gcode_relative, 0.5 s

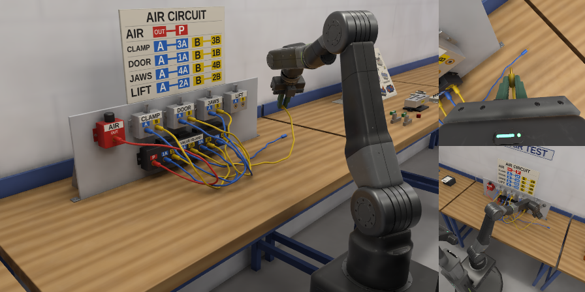R 648 -283 179, 44 -24 -87, -47 -88 0, 12. Base. Camera -362 846 555, 73 -59 -34, -64 -77 -1

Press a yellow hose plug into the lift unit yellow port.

G91 G1 X32.1 Y69.7 Z14.3 A0.0 B0.0 C26.1 S0.0
